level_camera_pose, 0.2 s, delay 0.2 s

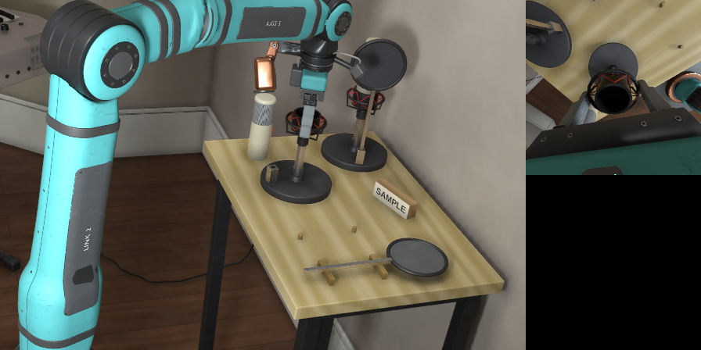R 188 793 1557, 0 100 0, -9 0 -100, 84. Camera 944, 6 51 86, 99 -12 0
R547698639500600500491500400084

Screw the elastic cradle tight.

R547698639500600500410500457074
